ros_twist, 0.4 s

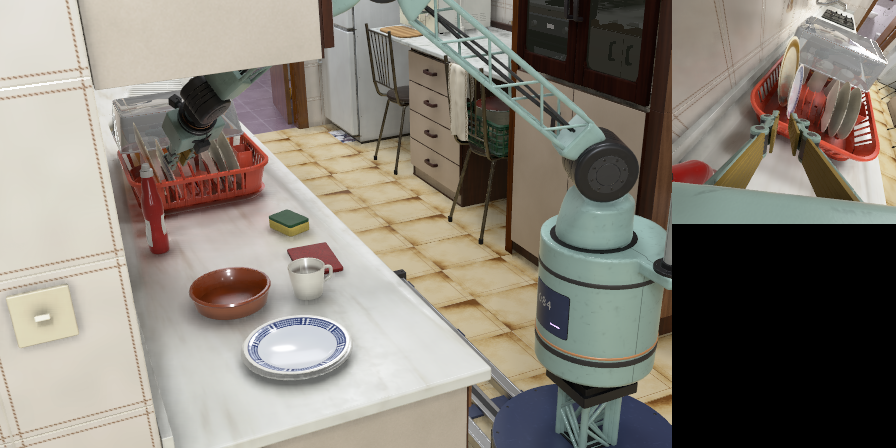R 885 -595 177, 14 -76 -63, -96 -27 12, 20. Camera 1141 1347 814, -30 -86 -41, -93 35 -6

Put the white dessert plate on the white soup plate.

twist: {linear: {x: 0.020, y: -0.135, z: 0.004}, angular: {x: 0.01, y: -0.09, z: -0.11}}
gripper: {position: 0.020}
